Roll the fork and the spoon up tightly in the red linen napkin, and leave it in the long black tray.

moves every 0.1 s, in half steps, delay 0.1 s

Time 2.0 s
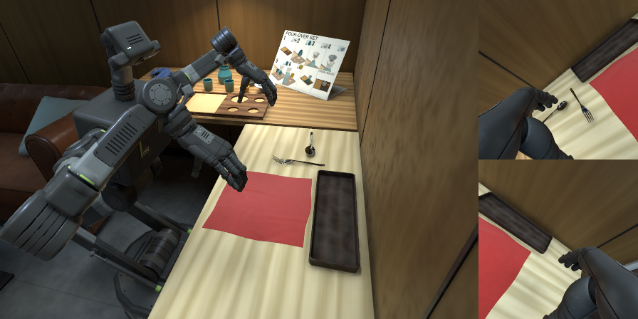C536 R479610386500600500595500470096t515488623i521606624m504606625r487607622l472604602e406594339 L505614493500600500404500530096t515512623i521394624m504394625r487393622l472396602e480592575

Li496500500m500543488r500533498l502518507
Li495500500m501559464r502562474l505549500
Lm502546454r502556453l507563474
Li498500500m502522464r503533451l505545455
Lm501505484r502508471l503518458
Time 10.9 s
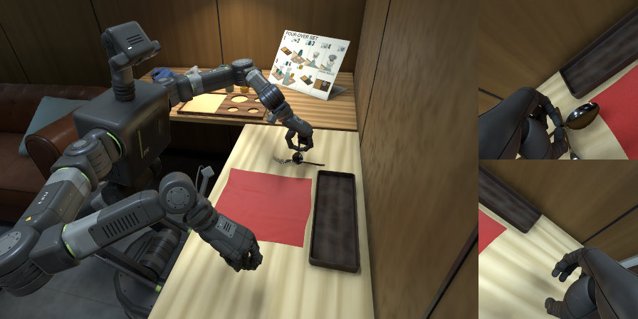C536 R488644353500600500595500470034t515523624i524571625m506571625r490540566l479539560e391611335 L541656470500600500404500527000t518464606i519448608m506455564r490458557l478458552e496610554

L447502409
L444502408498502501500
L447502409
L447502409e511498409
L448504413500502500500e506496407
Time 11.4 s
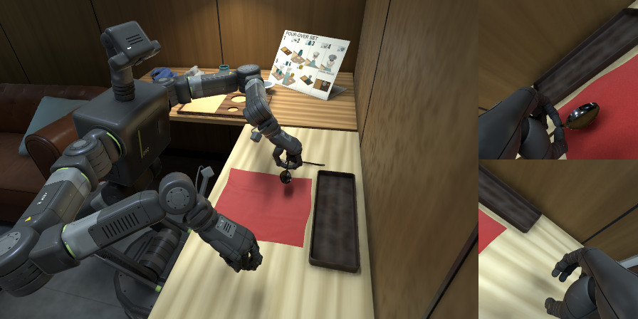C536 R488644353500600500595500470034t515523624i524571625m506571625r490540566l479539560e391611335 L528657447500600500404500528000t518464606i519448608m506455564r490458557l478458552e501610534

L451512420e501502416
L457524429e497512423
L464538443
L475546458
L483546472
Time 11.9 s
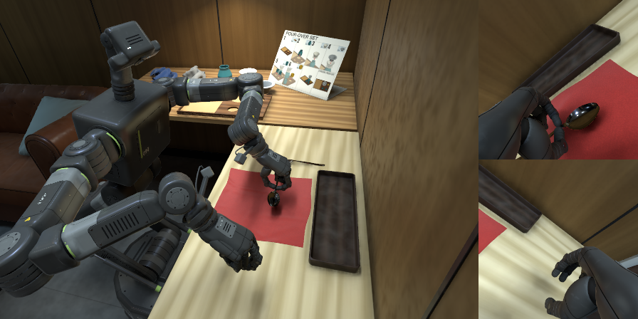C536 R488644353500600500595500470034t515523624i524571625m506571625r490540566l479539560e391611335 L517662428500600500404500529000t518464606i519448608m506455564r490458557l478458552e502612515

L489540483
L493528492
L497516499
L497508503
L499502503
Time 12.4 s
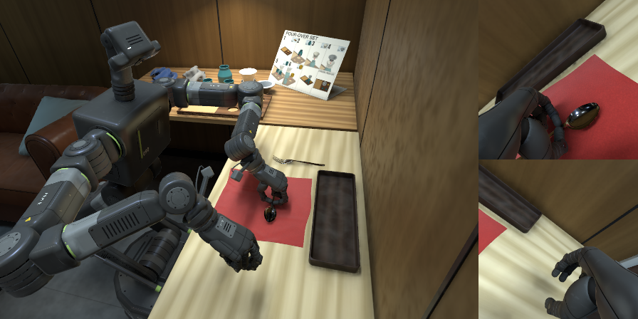C536 R488644353500600500596500470034t515523624i524571625m506571625r490540566l479539560e391611335 L515671423500600500404500529000t518464606i519448608m506455564r490458557l478458552e501617510

hold
hold
hold
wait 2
L498498505t500497499i500505497
hold
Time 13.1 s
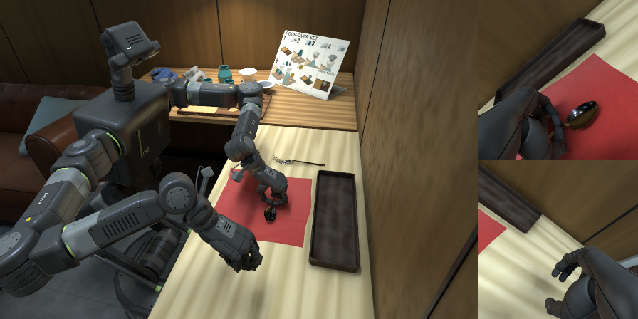C536 R488644353500600500595500470034t515523624i524571625m506571625r490540566l479539560e391611335 L515672423500600500404500529000t518464606i519448608m506455564r490458557l478458552e501618510

hold
hold
Lt500497499i501504497
L501496502t500499500i500501499
L501494502t500501500i500499500
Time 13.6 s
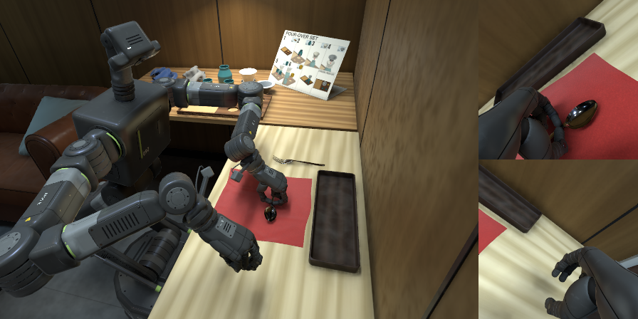C536 R488644353500600500595500470034t515523624i524571625m506571625r490540566l479539560e391611335 L514672423500600500404500529000t518464607i519448608m506455564r490458557l478458552e501618510

Lt500502500i500498500
L498494501t500503500
L496492501t500503500i499496500m500500501r500500501l500500501
L499482503t500508500i499489500m500499504r500502503
L500470504t499511500i498484499m500500505r500503504l501503503
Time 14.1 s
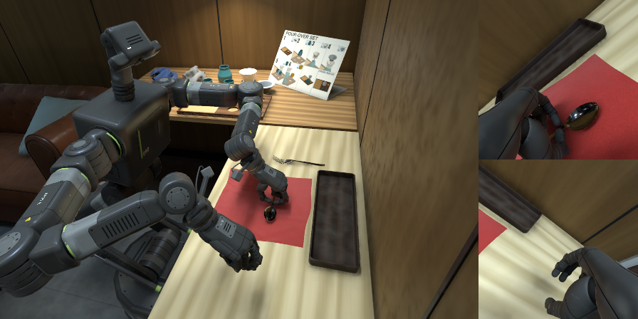C536 R488644353500600500596500470034t515523624i524571625m506571625r490540566l479539560e391611335 L514670423500600500404500529004t518468607i518443608m506455565r490458558l478458553e501617510

L502458510500504500500t498514501i498482499r500503504l500501503e502472510
L506454519500510500500m500501505r500502503
L513462533500522500500t499504500m500501505r500500502l500500502
L520478546500534500500m500501505r500500502
L523490553500540500500l501500502
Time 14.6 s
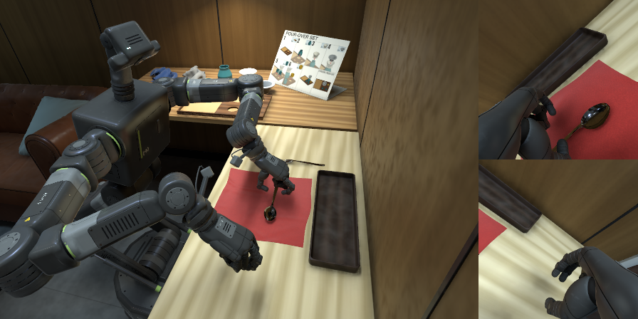C536 R488644353500600500596500470034t515523624i524571625m506571625r490540566l479539560e391610335 L516662427500600500408500538025t516481607i516426607m506456572r490461563l478460556e502612515

L524494555500542500500r500500502
L524494555500540500500l500500502
L525494557500540500500r500499501
L525494557498540501500r500499501e488498574
L525494557498542501500r500499501
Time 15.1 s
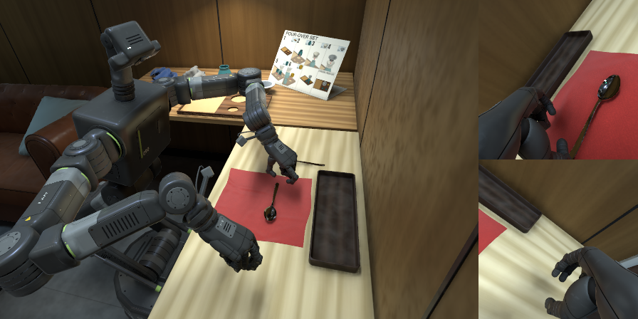C536 R488644353500600500596500470034t515523624i524571625m506571625r490540566l479539560e391610335 L523661441500600500427500568025t516481607i516425607m506457574r490461565l478460558e501613535

L527492556500542500500l501501501
L525494557500540500500
L525494557500540500500
L525496557500540500500
L524496555500542500500
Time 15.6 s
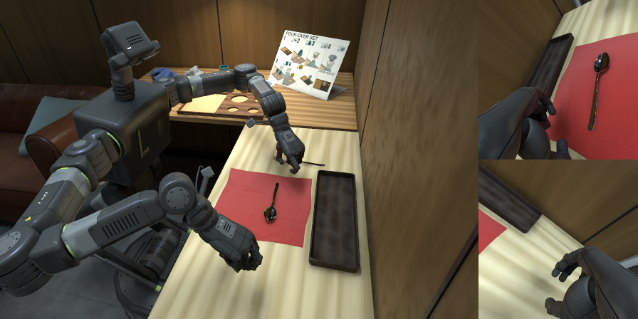C536 R488644353500600500596500470034t515523624i524571625m506571625r490540566l479539560e391611335 L529660454500600500454500589025t516481607i516425607m506457574r490460566l479461560e497614551

L523496553500542500500
L523496551500542500500
L522496549500540500500
L521498548499542498500e498506505
L521502548499542498500
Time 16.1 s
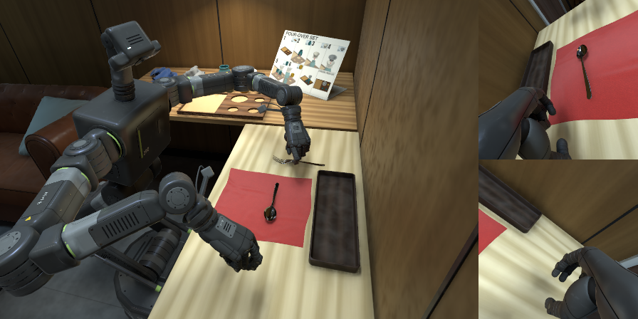C536 R488644354500600500595500470034t515523624i524571625m506571625r490540566l479539560e391611335 L536660468500600500490500600025t516481607i516425607m506457574r490460566l479461560e495617557

L523514551499542498500
L524522555500540500500
L520524546502534499500
L513520532502526499500
L506510515
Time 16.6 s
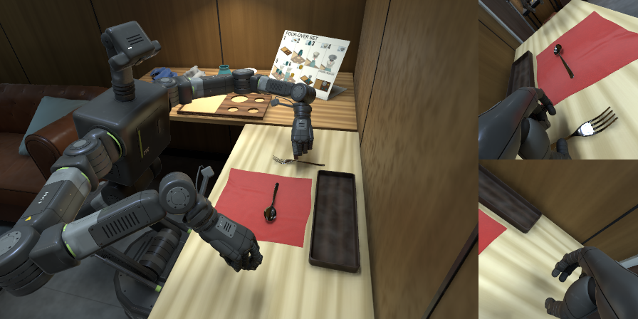C536 R488644354500600500596500470034t515523624i524571625m506571625r490540566l479539560e391611335 L541664478500600500519500598025t516481607i516425607m506457574r490460566l479461560e495620556

L500502506500504500500
hold
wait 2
L498514501500502500500t501496499i501505500
L497528499
L497538499500502500500t501496500
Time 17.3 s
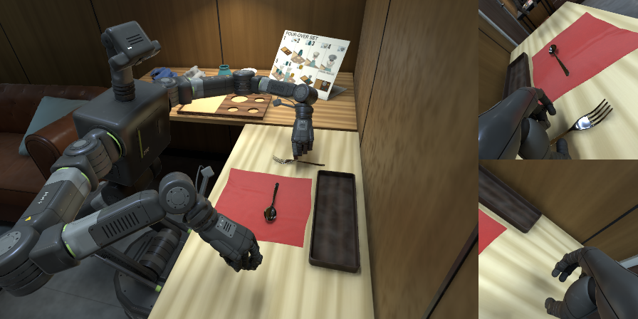C536 R488644354500600500595500470034t515523624i524571625m506571625r490540566l479539560e391611335 L541666479500600500523500597024t516480607i517426607m506457574r490460566l479461560e495621556

L497534499i500505500
L496528501i500505500
L498516501t500498500
L498506501t500497499i500505500
L498502501t500496500i500505501
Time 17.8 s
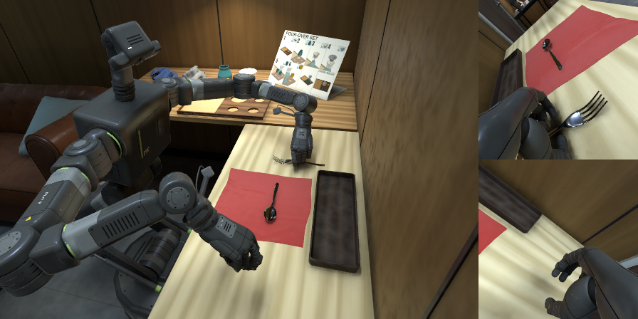C536 R488644354500600500596500470034t515523624i524571625m506571625r490540566l479539560e391611335 L541674479500600500524500597016t517476607i517434607m506457574r490460566l479461560e495625555

Lt501496500i501505500
L499498503t501496500i501505500
Li501505500
Lt500497500i500505500
Lt499497500i500505500
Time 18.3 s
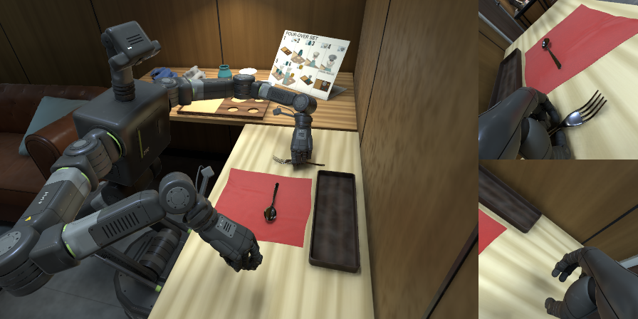C536 R488644354500600500596500470034t515523624i524571625m506571625r490540566l479539560e391611335 L541674479500600500524500597006t518470606i519441608m506457574r490460566l479461560e495626555

Lt500496500i501505500
Lt500496500i501505500
Lt500496500
Lt500496500
Lt500499499i500502498m500500499
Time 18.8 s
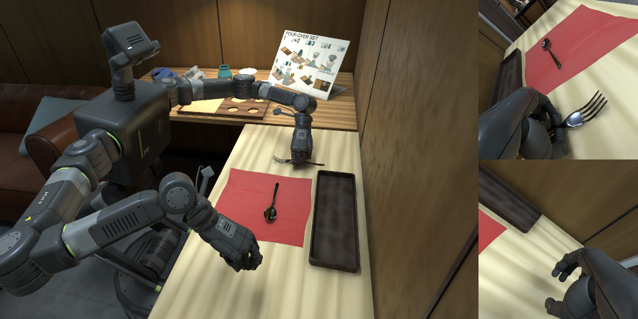C536 R488644354500600500595500470034t515523624i524571625m506571625r490540566l479539560e391611335 L541674479500600500524500597000t517465607i519448609m506457574r490460566l479461560e495626555

Lt501498498i501504497m500500497r500500497l500500498
hold
Lt501496498i501505498m500500497r500500497l501500497
Lm500500497r500500497l501499497
Lt500496499m500500497r500500497
L499494503m500500497r500500497l500500498
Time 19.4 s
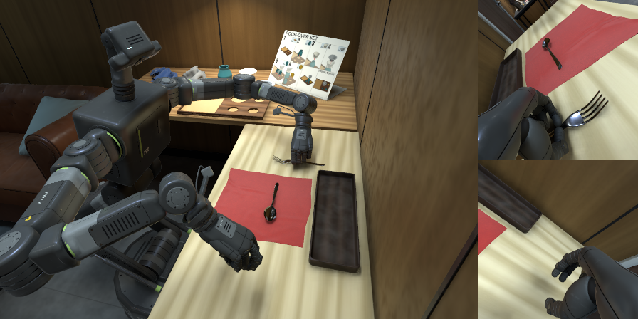C536 R488644354500600500595500470034t515523624i524571625m506571625r490540566l479539560e391611335 L541674479500600500524500597000t518465606i520449608m506457570r490460562l479461556e495626555

L498486501m500500497r500500497l500500498
L495470493500496500500e501480502
L491454484500488500500m500500497r500499498l500499498
L484438472500478500500
L479436463500472500500
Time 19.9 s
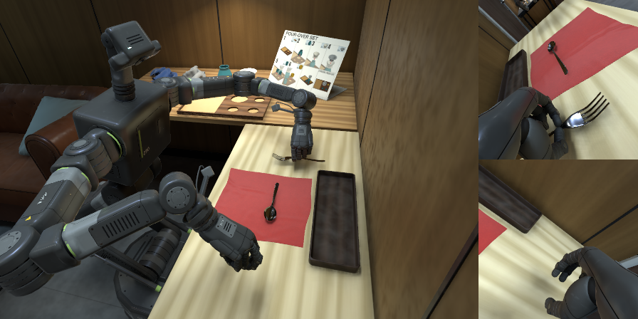C536 R488644354500600500596500470034t515523624i524571625m506571625r490540566l479539560e391610335 L540668477500600500519500598000t518465606i520449608m506457566r490460558l479460553e495622555

L475442454499468498500m500499499r499499499l500499499
L474458452500464500500
L476474456500462500500
L479484459498460501500e503476497
L479492457498460501500
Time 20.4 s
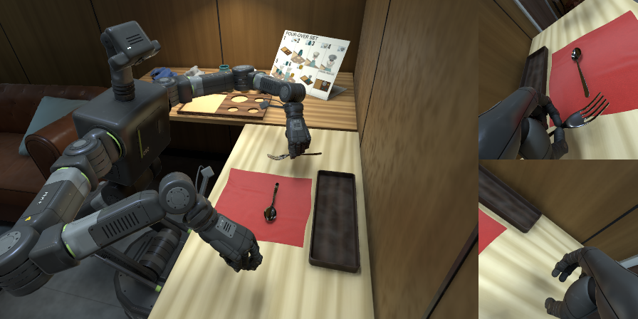C536 R488644353500600500595500470034t515523624i524571625m506571625r490540566l479539560e391610335 L535657466500600500490500599000t518465606i520449608m506456564r490459557l478459552e495616556

L478494455500458500500
L475496454500460500500
L475498454500460500500
L475500454498458501500
L475498454498458501500
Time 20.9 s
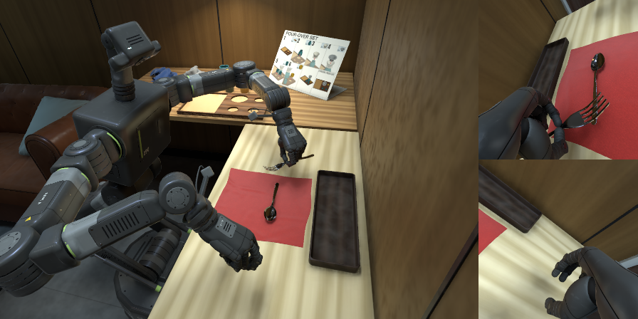C536 R488644354500600500596500470034t515523624i524571625m506571625r490540566l479539560e391611335 L529657454500600500457500590000t518465606i520449608m506456564r490459557l478459552e497611552

L475498454500460500500
L475498454500460500500
L475498454500458500500e513484441
L478498455500458500500e512486437
L477498453500458500500e509486432
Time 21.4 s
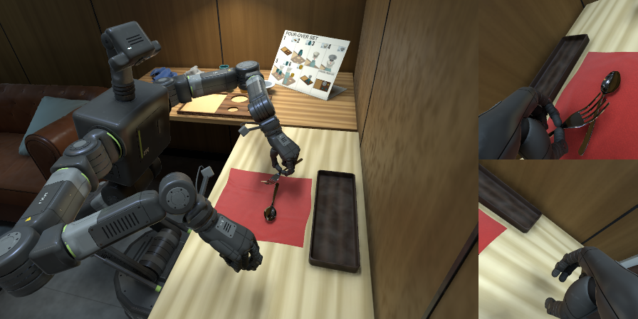C536 R488644353500600500595500470034t515523624i524571625m506571625r490540566l479539560e391611335 L524657442500600500428500570000t518465606i520449608m506456564r490459557l478459552e500608541

L476500456499460498500e508490428
L476498456499460498500
L477502458500460500500
L479506459500462500500
L478516461500466500500
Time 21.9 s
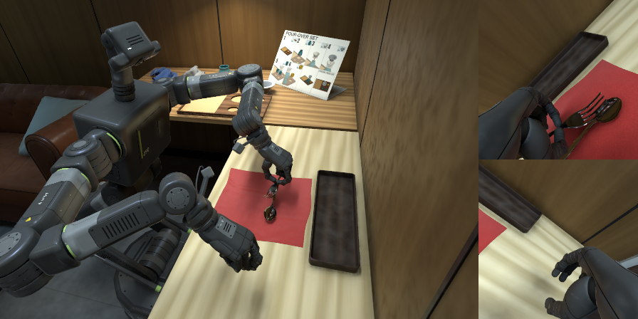C536 R488644353500600500595500470034t515523624i524571625m506571625r490540566l479539560e391611335 L518658430500600500408500539000t518465607i520449608m506456564r490459557l478459552e502606519

L481532464500476500500
L484546470500484500500
L487550479500490500500e495524461
L490542487e497520475
L495530493497498499500e497516486
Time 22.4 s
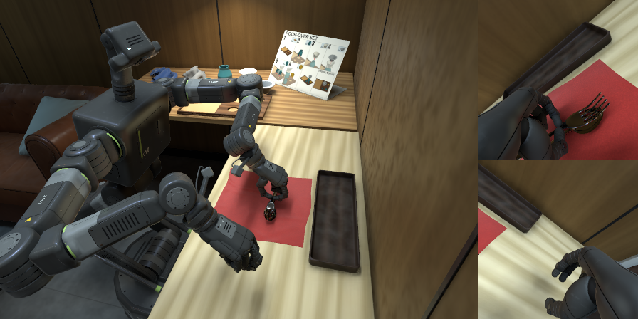C536 R488644353500600500596500470034t515523624i524571625m506571625r490540566l479539560e391611335 L514667423500600500403500526000t518465607i520449608m506456564r490459557l478459552e501610509

L498518501
L499506503
L499502503500500500500
hold
hold
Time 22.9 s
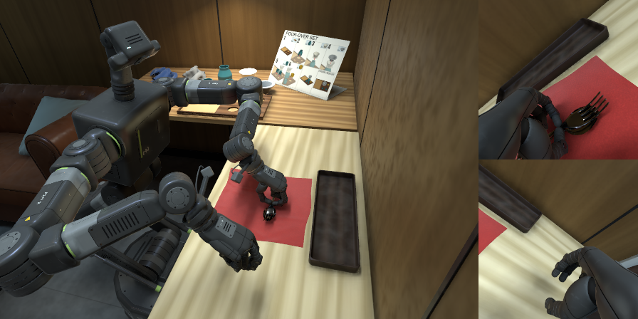C536 R488644353500600500595500470034t515523624i524571625m506571625r490540566l479539560e391610335 L514671422500600499403500525000t518465607i520449608m506456564r490459557l478459552e500612507

hold
hold
Lt500498499i500502499
L499496503t499500500i500501500
L499494503t500501500i500499500
Lt500502500i500498500
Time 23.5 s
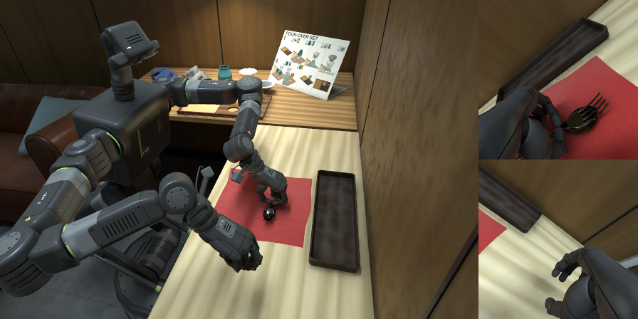C536 R488644353500600500596500470034t515523624i524571625m506571625r490540566l479539560e391610335 L514671422500600500403500525000t517465607i520449609m506456564r490459557l478459552e500612507

L499494503t500503500i500497500
L499494503t500504500i499494500m500500502r500500501l500501501
L499484503t500508500i499488500m500501505r500500503l500500503
L499474503t499511501i498485500m500501507r500501504l500501503
L500460506t499508501m500500506
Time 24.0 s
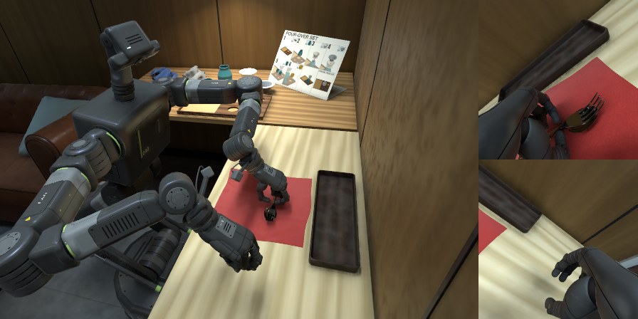C536 R488644353500600500596500470034t515523624i524571625m506571625r490540566l479539560e391610335 L514669422500600500403500525009t517472607i519440608m506456567r490459559l478459554e500612508

L507454512t499503499i498494499m500500505r500500502l500500502
L522454532t500499499i499498499r500500502l500500502
L536462552m500500502e507478549
L546468566r500500502l501500502e506480562
L548476567r500500502
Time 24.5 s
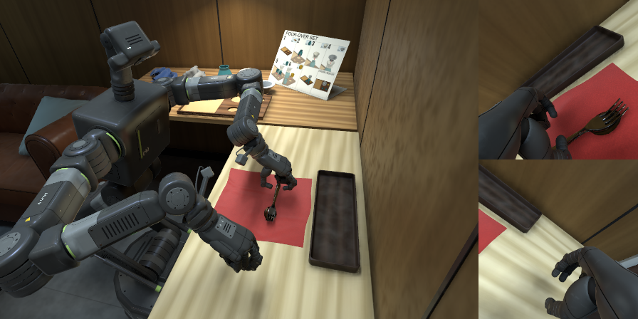C536 R488644353500600500596500470034t515523624i524571625m506571625r490540566l479539560e391611335 L521659431500600500403500525018t517476606i517431608m506456574r490459563l478460557e501606517

L539480555r500500502
L529486540r500500502l500501501
L515490522
hold
Ll501500501
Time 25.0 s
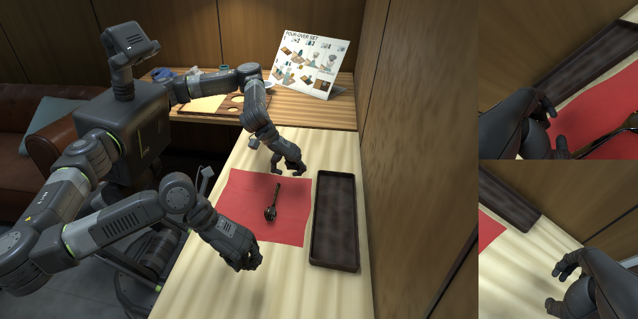C536 R488644353500600500595500470034t515523624i524571625m506571625r490540566l479539560e391610335 L527656439500600500403500525018t517476606i517431608m506456574r490459566l478461559e502605526

L499498503l501500501
hold
Lt500500501i500499502m500500501
Lt501505509i500491511m499499512
Lt502518516i501478517m498491532
Lt499530516i504469514m499462547
Lt498530508i506474505m500441538
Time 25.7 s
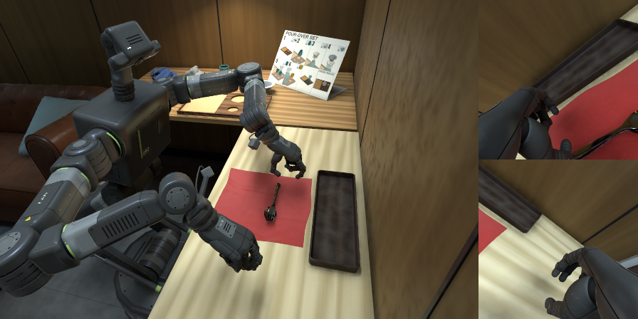C536 R488644353500600500595500470034t515523624i524571625m506571625r490540566l479539560e391610335 L527656439500600500403500525049t518492622i518408625m505448606r490459566l479461559e502605526

Lt499519502i506487500m502454521
Lt499508499i504495499m502473503
Lt499503499m501488499
Lm500492499
hold
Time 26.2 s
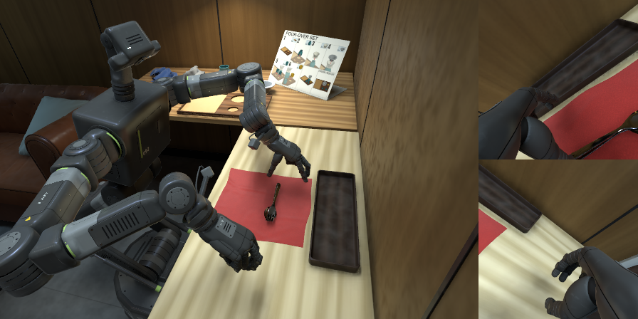C536 R488644353500600500596500470034t515523624i524571625m506571625r490540566l479539560e391610335 L527656439500600500403500525096t516512623i524394624m506397625r490459566l479461559e502605526

R502498506500502500500 L501498502500504500500t499493501i500505501m500508500
R510500513500510500500 L504498505500510500500t500488501i500511501m500512500
R520504522500522500500 L507498508500520500500t500484501i500512501m500512500
R528508532500532500500 L510496509500530500500t500487500i500512500m500512500
R533508539500536500500e566492510 L512496508500538500500t500487500i500512500m500512500
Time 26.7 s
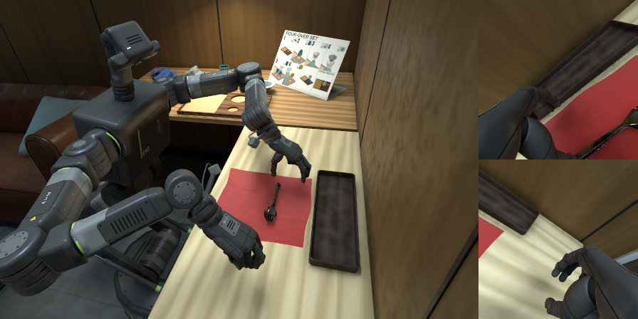C536 R491645357500600501591500458034t515523624i524571625m506571625r490540566l479539560e398610335 L528656440500600500407500537074t515496624i524407626m506408625r490459566l479461559e501606529

R534508538497538499500e572488514 L514496509500540500500t500486500i500512500m500512500
R536506537497540499500 L514496509500540500500t500485500i500512500m500512500
R536506537499540498500 L514496509498538501500t500489500i500512500m500512500e496502527
R535508540500540500500 L514498507498538501500t500501500i500501500m500501500
R534510538500540500500 L514498509497538499500t500496499i499503499m500502499r500500499l500500499
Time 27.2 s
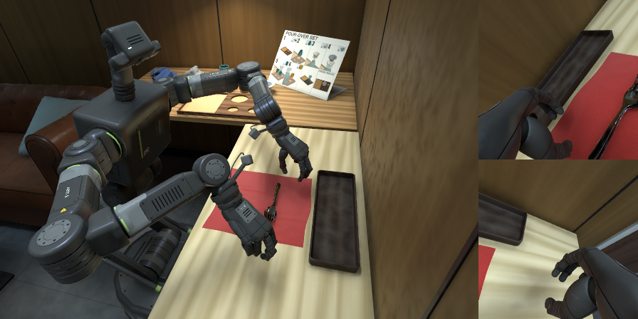C536 R500648365500600500575500433034t515523624i524571625m506571625r490540566l479539560e412608339 L532656441500600500422500563040t515479624i524424626m506425625r490459566l479461559e501607535

R535510540500540500500 L512498508500540500500t500499500i500504500m500504500r500501500l500501500
R536510537500540500500 L514496509500540500500t500498500i500504500m500503500
R534508538500540500500 L514496507500540500500t501496500i500504500m500504500r500500498l500500498
R534508538500540500500 L513498510499540498500t500499500i500502500r500499500l501500500
R535508540500540500500 L512498508499540498500t500497500
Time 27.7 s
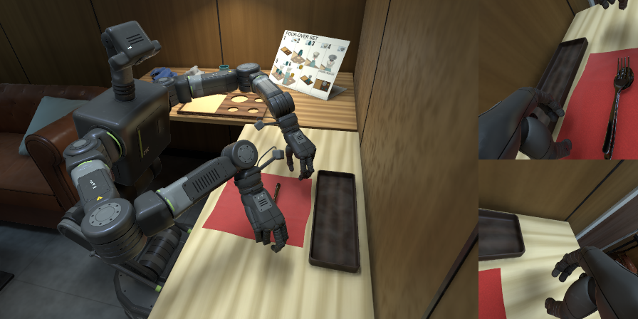C536 R510651375500600500544500410034t515523624i524571625m506571625r490540566l479539560e435608350 L536656443500600500451500587034t515477624i524428625m506428625r490460565l478461558e500610539

R534510538498540501500e568488557 L512498508500538500500t500501500r500500502
R534510536498540501500e566478562 L511498506500540500500r500500501l500500501
R533508534500540500500e559474562 L509500507500540500500
R530510533500540500500e553480563 L509500505499540498500
R527510530500540500500e549484564 L507502506500540500500
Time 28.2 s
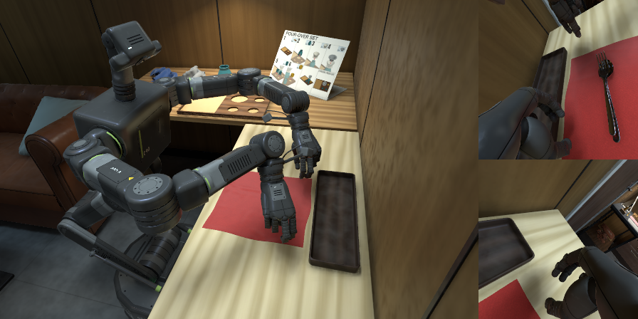C536 R518654383500600500512500401034t515523624i524571625m506571625r490540566l479539560e450604365 L539656445500600500482500598034t515478624i524429625m506429625r490460566l479461560e501615537

R527512530500536500500e546488566 L509502505500540500500
R529518529500532500500e542492567 L514504507500538500500
R529524529499530498500e542504567 L516514509500538500500
R528532528499532498500e540520568 L516528509500540500500
R522534523500530500500 L514534507501536497500
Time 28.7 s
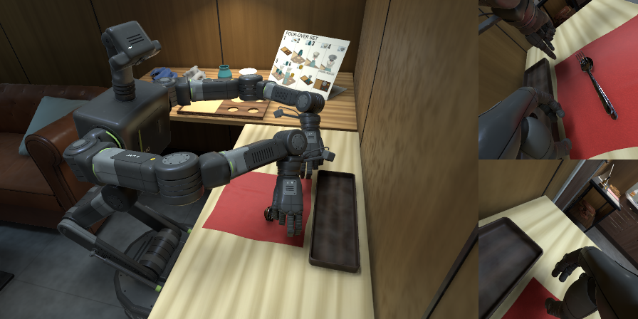C536 R525658390500600500485500401034t515523624i524571625m506571625r490540566l479539560e458602377 L542658446499600500512501599034t515478624i524429625m506429625r490460566l479461560e501617532

R516528519500524500500 L509530505501528497500
R509516512499516498500 L503518503499518498500
hold
L498500501
R496498500
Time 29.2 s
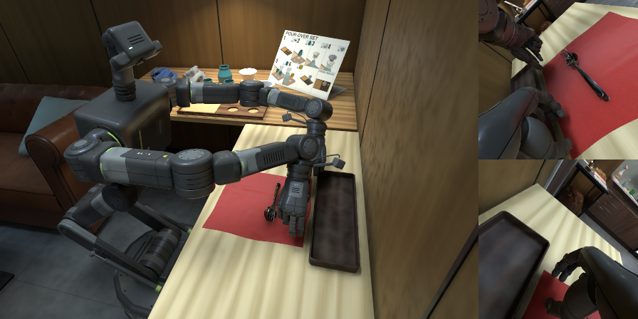C536 R529664393500600500470500405034t515523624i524571625m506571625r490540566l479539560e463607388 L544664447500600499529501596034t515478624i524429625m506429625r490460566l479461560e502621525

hold
hold
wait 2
L496498500
L495498498
hold
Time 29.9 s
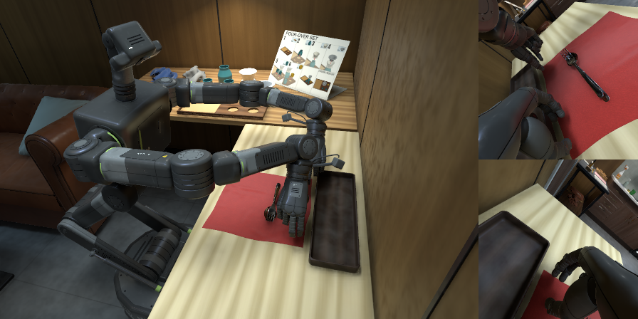C536 R528664393500600500471500404034t515523624i524571625m506571625r490540566l479539560e463607387 L544664447500600499529501596034t515478624i524429625m506429625r490460566l479461560e502621525

hold
hold
R497514499 L497514499
R497532497 L497530499
R497540497 L498538501
R497534499 L498530501
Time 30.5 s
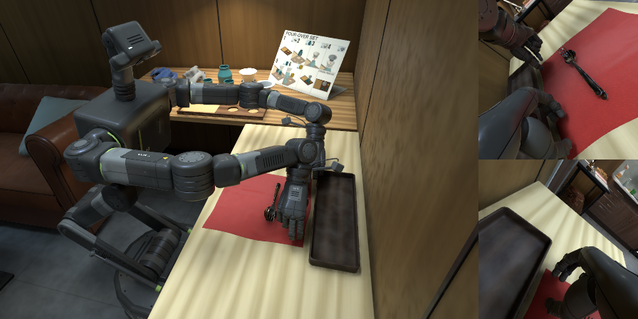C536 R528668393500600500471500404034t515523624i524571625m506571625r490540566l479539560e464609387 L544668447500600499529500596034t515478624i524429625m506429625r490460566l479461560e502623525

R497518499 L497518499e500504494
hold
L498502501
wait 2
R499504503t500505500i500495500m500496500 L497504499t500496500i500505500m500504500
hold
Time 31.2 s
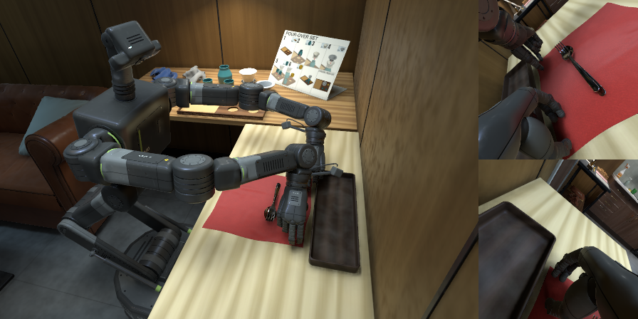C536 R528671393500600499471500404034t515522624i524571625m506571625r490540566l479539560e464611388 L544671447500600499529501596034t515478624i524429625m506429625r490460566l479461560e501624525

Rm500496500 L497504497m500504500
R497506503t500505500i500495500m500496500 L497504497t500496500i500506500m500504500
R497506503i500495500m500496500 L497504497t500496500m500504500
R498506505t500505500i500495500m500496500 L497504497i500506500m500504500
R500506504501500502500t500505500i500495500m500495500 L497504497t500496500i500507499m500504500
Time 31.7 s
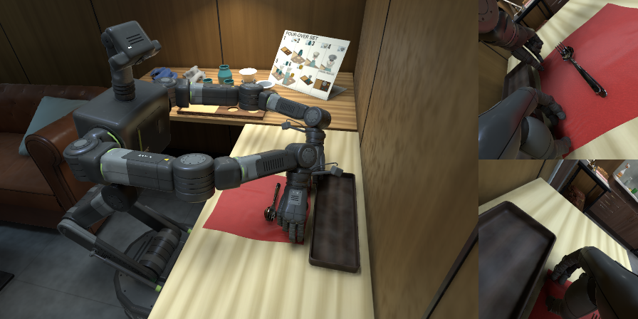C536 R529671393501600500471500404024t515526625i524564625m506565625r490540566l479539560e464611388 L544671446500600499529501596025t515474624i524434626m506435625r490460566l479461560e501624524

R500506504t500505500i500495500m500496500 Lt500496500m500504500
R498506505t500505500i500495500m500495500 L497504499t500496500i500506499m500504500
R498506505t500506500i500495500m500495500 L497504497t500495500i500506500m500504500
R498506505t500506500i500495500m500495500 L495504493t500495500m500504500
Rt500506500i500495500m500495500 L497506493t500494499i500504500m500504500
